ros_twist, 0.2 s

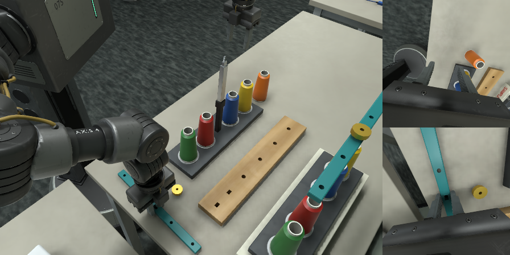R 466 -346 14, 0 0 -100, 48 88 0, 22. L 560 210 182, 0 0 -100, 90 -44 0, 56. Base. Camera 657 -658 715, -19 64 -75, 96 28 0

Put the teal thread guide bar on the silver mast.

right_twist: {linear: {x: 0.001, y: 0.000, z: 0.081}, angular: {x: 0.00, y: 0.01, z: -0.02}}
right_gripper: {position: 0.009}
left_twist: {linear: {x: 0.000, y: 0.000, z: 0.000}, angular: {x: 0.00, y: 0.00, z: 0.00}}
left_gripper: {position: 0.056}
cmd_vel: {linear: {x: 0.000, y: 0.000}, angular: {z: 0.00}}
